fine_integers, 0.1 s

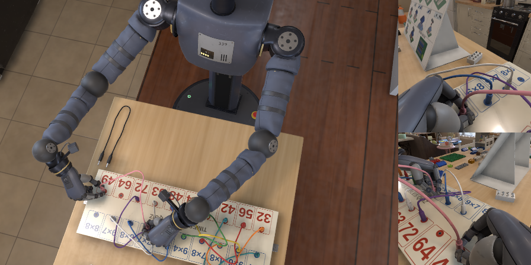R 668 -223 56, -25 53 -81, 90 44 0, 0, tips 15 37 123, 16 57 125, 7 45 63, -10 43 56, -22 42 51. L 732 -39 47, -12 -58 -80, -98 22 -1, 0, tips 20 -43 123, 18 -51 123, 7 -44 65, -9 -42 57, -21 -41 52. Base. Camera 842 190 1291, -35 -13 -93, -31 95 -1
66799,-22295,5567,-13644,-21842,-4491,0,1538,3722,12349,1617,5712,12539,690,4467,6299,-1027,4272,5554,-2197,4172,5059,73233,-3905,4722,16199,-20313,5478,0,1980,-4347,12261,1750,-5106,12348,673,-4424,6455,-948,-4170,5653,-2126,-4143,5176,0,0,0

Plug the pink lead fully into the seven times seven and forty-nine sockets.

66809,-22293,5495,-13653,-21822,-4418,27,2121,6509,11044,2168,2875,11020,687,4471,6293,-1063,4220,5608,-2155,4170,5060,73322,-3318,3713,16376,-20221,5351,0,1919,-6732,11050,2181,-2810,11036,670,-4422,6333,-1050,-4197,5601,-2124,-4150,5113,0,0,-2
